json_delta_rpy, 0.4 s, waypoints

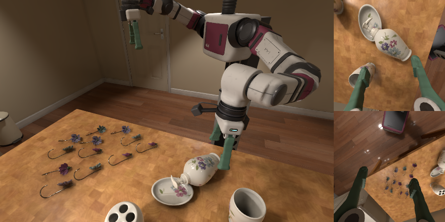R 526 33 366, 0 0 -100, 0 100 0, 100. L 416 495 144, 12 2 -99, -41 -91 -7, 100. Camera 662 745 500, -29 -78 -56, -93 37 -4

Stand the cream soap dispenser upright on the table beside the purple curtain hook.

{"right": {"position": {"x": 0.0, "y": -0.2, "z": -0.1}}, "left": {"position": {"x": 12.6, "y": -8.6, "z": -15.8}, "rotation": {"roll": -5.4, "pitch": 4.6, "yaw": 24.0}}}
